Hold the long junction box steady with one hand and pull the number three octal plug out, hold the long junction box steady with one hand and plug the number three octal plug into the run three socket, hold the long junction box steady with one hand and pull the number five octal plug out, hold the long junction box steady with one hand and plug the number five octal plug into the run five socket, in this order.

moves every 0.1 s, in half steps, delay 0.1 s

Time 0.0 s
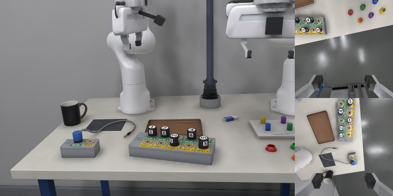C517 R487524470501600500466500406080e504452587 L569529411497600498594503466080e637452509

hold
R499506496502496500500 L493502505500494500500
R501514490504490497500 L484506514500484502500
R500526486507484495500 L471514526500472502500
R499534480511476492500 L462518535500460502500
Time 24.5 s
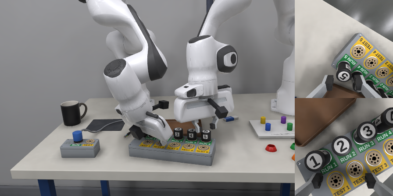C517 R498598457532591527564500423080e459468522 L541591454504599489406500466039e605465516

R471430492 L520426501500500500540
R462432489e501472540 L535424503500500500528
R456436488 L549424502
R450442487 L557428502
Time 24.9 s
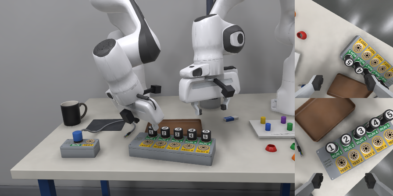C517 R491584455532591527564500423080e461461531 L546575455504599489406500466080e617457519

R454450488 L555440503
R460464491 L545456502
R475478493 L531474502
hold
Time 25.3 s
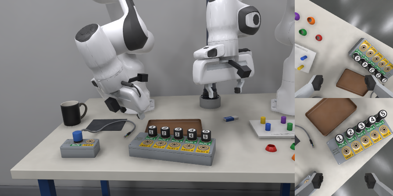C517 R482574453532591527564500423080e462458536 L557563455503599488406499466080e634450521

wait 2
R500500500 L500500500
hold
L500498500
hold
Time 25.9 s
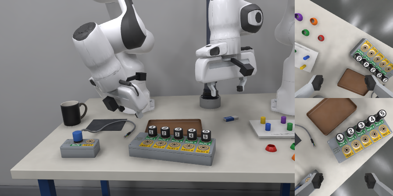C517 R481573452533591527564500423080e462457537 L558563455504599489406500466080e636450521

hold
hold
hold
hold
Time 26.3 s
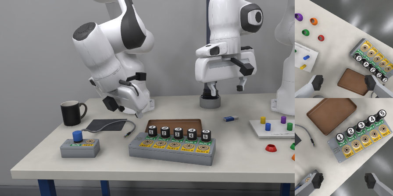C517 R481573452533591527564500423080e462457537 L558563455504599489406500466080e636450521

hold
hold
hold
hold
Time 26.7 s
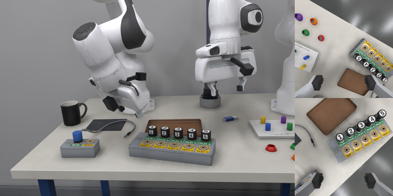C517 R481573452533591527564500423080e462457537 L558563455504599489406500466080e636450521

done
